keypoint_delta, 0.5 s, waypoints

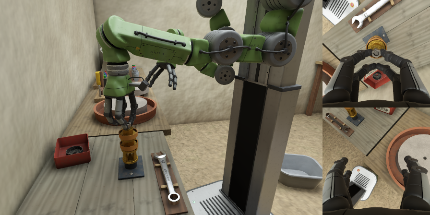R -9 241 937, -29 82 -49, -78 9 62, 126, tips 18 -74 147, 18 74 147, -18 74 147, -18 -74 147. L -121 263 564, 0 100 0, -38 0 -92, 13, tips 19 14 147, 18 -15 146, -18 -5 143, -18 6 143. Base. Camera 425, 0 36 93, 100 1 0

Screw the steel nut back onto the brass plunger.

R500500500500499501500499501 L516500511493500530507500471t500482492i500524489m500512493r500488494
